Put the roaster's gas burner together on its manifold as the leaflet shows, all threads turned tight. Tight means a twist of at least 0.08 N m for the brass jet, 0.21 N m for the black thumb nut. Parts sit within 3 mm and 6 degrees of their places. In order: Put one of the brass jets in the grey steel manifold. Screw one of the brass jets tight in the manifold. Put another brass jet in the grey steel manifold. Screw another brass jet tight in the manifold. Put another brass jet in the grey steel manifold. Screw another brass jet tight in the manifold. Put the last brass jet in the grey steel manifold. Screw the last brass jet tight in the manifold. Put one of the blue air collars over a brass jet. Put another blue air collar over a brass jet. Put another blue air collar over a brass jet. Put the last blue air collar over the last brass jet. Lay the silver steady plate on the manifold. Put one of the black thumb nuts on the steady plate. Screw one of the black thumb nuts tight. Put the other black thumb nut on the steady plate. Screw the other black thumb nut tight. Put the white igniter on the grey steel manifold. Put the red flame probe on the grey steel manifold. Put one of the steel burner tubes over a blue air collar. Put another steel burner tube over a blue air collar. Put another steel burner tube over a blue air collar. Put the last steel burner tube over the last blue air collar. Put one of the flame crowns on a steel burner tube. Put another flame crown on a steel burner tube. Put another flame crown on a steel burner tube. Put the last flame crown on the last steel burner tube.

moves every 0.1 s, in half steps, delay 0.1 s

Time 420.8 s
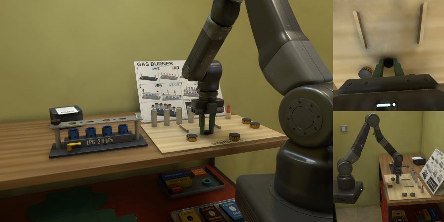C514 R537581475499600500595501530026e547445424

R489458495501492498500
R475460494500484500500
R460462491498476499500
R448462488500470500500
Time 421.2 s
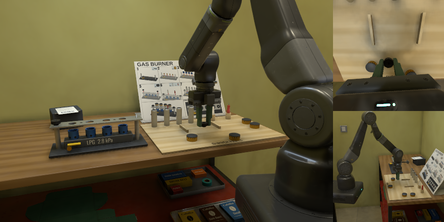C514 R532571474500600500591500541026e548441417

R442464487500466500500
R439464487499464502500
R439466487499464502500
R441468489500464500500
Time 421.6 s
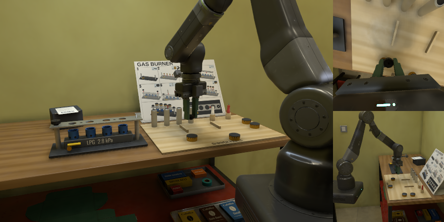C514 R520564472500600500579500561026e546440412

R442468487500464500500
R442468487499464502500
R439466487499464502500
R439466487500464500500
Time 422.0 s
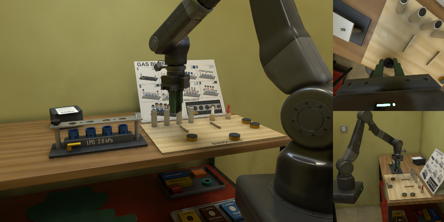C514 R506557469500600500559500581026e543439408

R441468489500464500500
R442468487499464502500
R442468487499466502500
R444470488502466501500
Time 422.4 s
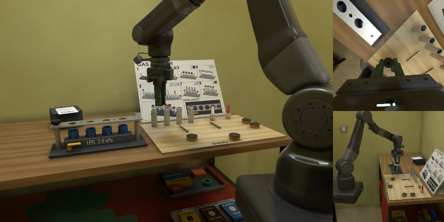C514 R491549466500600499532500595026e538440405

R445474489502466501500
R447478490500468500500
R452484491500472500500
R459490490499474502500
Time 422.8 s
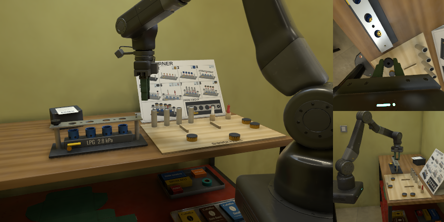C514 R479545464501600500508500600026e533441404

R469500492499480502500
R477510495500486500500
R486518496500492500500
R495522497500496500500
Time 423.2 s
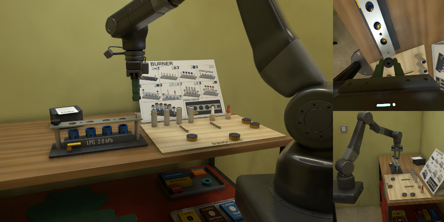C514 R473546463500600500496500600026e530443404

R501514498
hold
hold
hold
hold
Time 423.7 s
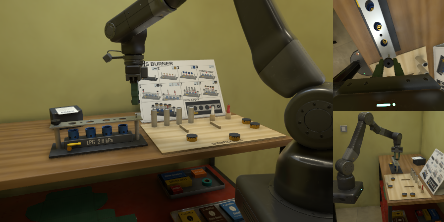C514 R473549463500600500495500600026e529444405

hold
R503518499
R503538499
R502542501
R503534499
R503526499
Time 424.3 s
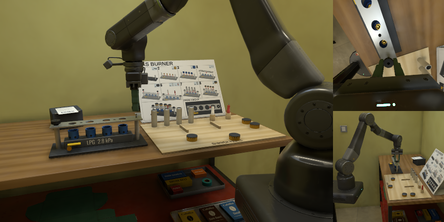C514 R473556463501600500495500600026e526447407

R503518499501500503500
R501508498
hold
hold
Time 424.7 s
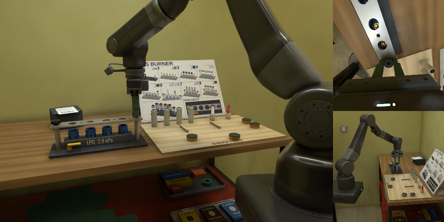C514 R473560463500600500495500600026e525447408

R501500498500542500500
R503500499500586500500
R503500499500602500500
R503500499500604500500
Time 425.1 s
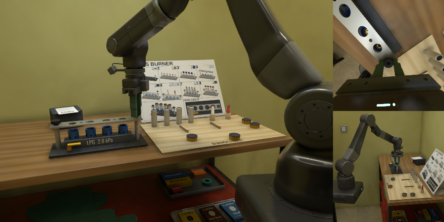C514 R473560463500600500545500589026e525447408

R503500499500602500500
R503500499500602500500
R503500499500604500500
R503500499500604500500
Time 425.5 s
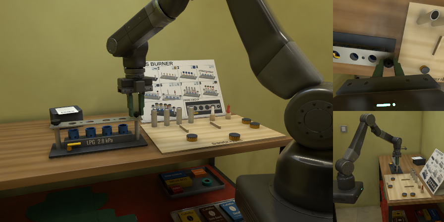C514 R473560463500600500592500540026e525447408

R503500499500602500500
R503500499500602500500
R503500499500602500500
R503500499500602500500
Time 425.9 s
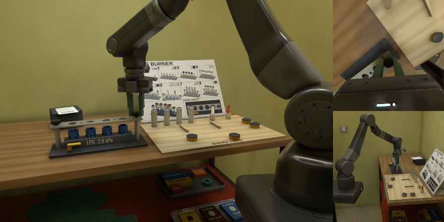C514 R473560463500600500593500464026e525447408

R503500499500604500500
R503500499499604502500
R504500498499602502500
R504500498500602500500
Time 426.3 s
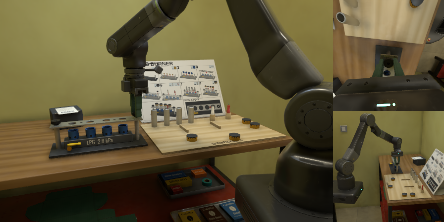C514 R473560463500600500540500409026e525447408

R504500498498604499500
R504500498498596499513
R504500498500560500500
hold
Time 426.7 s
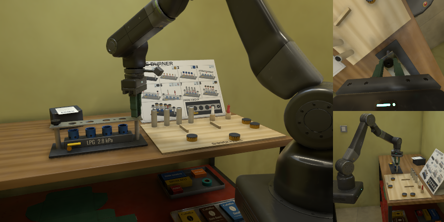C514 R473560463500600500470500405026e525447408

hold
hold
hold
R500498500500492500500
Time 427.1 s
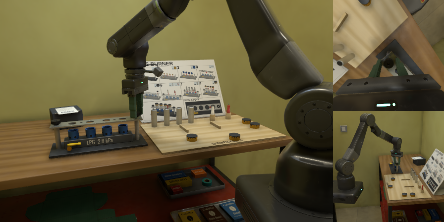C514 R474560463500600500467500406039e525447408

R500498500500458500500
R501498498500420500500
R501498498500402500500
R501498498500400500500
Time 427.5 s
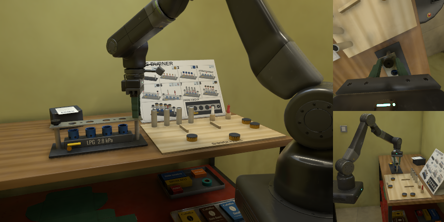C514 R473560463500600500517500401039e525447408

R501498498500400500500
R503498499500400500500
R503498499500400500500
R503498499500398500500
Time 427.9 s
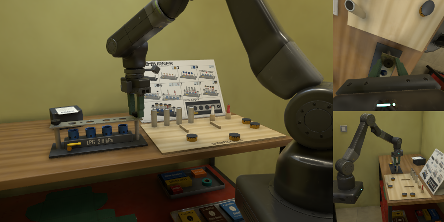C514 R473560463500600500574500433039e525447408

R501498498500398500500
R501498498500400500500
R501498498500400500500
R503498499500400500500
